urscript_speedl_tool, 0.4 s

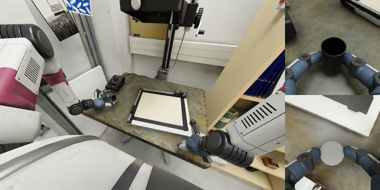R 215 489 195, -6 91 40, 97 -4 24, 30, tips 0 -25 145, 23 77 146, 0 22 146, -23 77 146. L -209 479 496, 67 38 64, 66 8 -75, 24, tips 0 22 144, 23 -77 145, 0 -19 146, -23 -77 145. Camera 510, 0 66 75, 100 0 0

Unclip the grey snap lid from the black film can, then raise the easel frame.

speedl(in_tool([-0.002, 0.001, 0.002, -0.01, -0.01, 0.00]), a=5) # right
rq_move(226) # right
set_thumb([0.000, -0.003, 0.001]) # right
set_index([0.000, 0.000, 0.000]) # right
set_middle([0.000, 0.000, 0.000]) # right
set_ring([0.000, 0.000, 0.000]) # right
speedl(in_tool([-0.006, 0.000, 0.003, 0.01, 0.00, 0.00]), a=5) # left
rq_move(238) # left
set_thumb([0.000, 0.000, 0.000]) # left
set_index([0.000, 0.000, 0.000]) # left
set_middle([0.000, 0.000, 0.000]) # left
set_ring([0.000, 0.000, 0.000]) # left
